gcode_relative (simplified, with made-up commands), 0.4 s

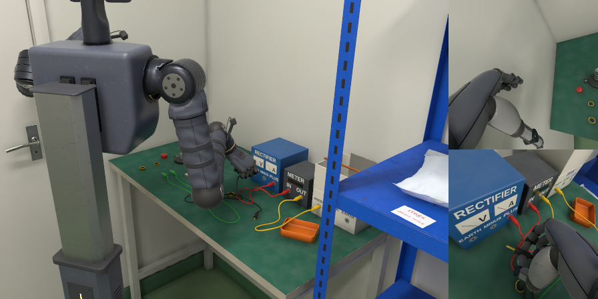R 446 -306 83, 36 10 -93, -12 -98 -15, 2, tips 18 34 106, 18 57 108, 7 45 63, -10 43 56, -22 42 51. L 560 252 403, 0 0 -100, -100 0 0, 96, tips 15 12 123, 21 -106 124, 4 -106 125, -13 -107 122, -28 -104 102. Base. Camera -917 -641 785, 88 27 -39, 29 -96 0

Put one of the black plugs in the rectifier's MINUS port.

T1 G91 G1 X7.0 Y-5.7 Z-32.8 A1.0 B-0.4 C-21.9 S0.3
